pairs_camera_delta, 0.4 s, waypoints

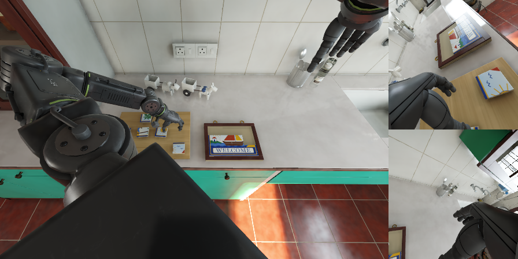R 280 -157 342, 0 57 82, 72 -57 40, 81, tips 13 -10 103, 18 89 104, 3 90 105, -11 90 102, -24 88 86. L -103 0 726, -18 62 77, -93 16 -35, 60, tips 13 -2 104, 19 -75 106, 5 -75 105, -9 -34 55, -18 -33 50. Base. Head 46 55. Camera 658, 0 -57 -82

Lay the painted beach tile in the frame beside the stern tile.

R: position x=+0 y=+0 z=+0 rotation rx=+0.1 ry=+0.0 rz=+0.0 | L: position x=-142 y=-2 z=+20 rotation rx=+2.0 ry=+16.5 rz=+6.0 grip=-1 thumb thumb_x=+0 thumb_y=+0 thumb_z=+0 middle middle_x=+0 middle_y=+0 middle_z=+0 little little_x=+0 little_y=+0 little_z=+0 | base forward=+0 left=+0 turn_left=+0.0
